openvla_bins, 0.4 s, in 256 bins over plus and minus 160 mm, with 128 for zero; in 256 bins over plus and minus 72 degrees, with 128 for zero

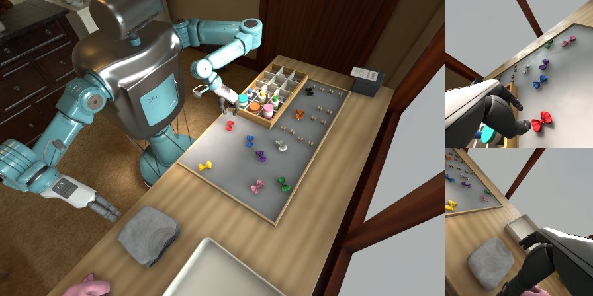R -339 161 593, 7 59 81, 90 31 -31, 96, tips 15 -12 123, 21 106 124, 4 106 125. L 32 -155 936, 7 59 81, -97 -13 18, 13, tips 15 -27 124, 16 -67 125, 6 -44 75. Base. Camera 763, -7 -59 -81

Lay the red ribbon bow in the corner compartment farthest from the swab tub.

128 128 128 128 128 128 255 128 128 128 128 128 128 128 128 128 128 149 148 128 128 128 35 128 128 128 128 128 128 128 128 128 128 128 128
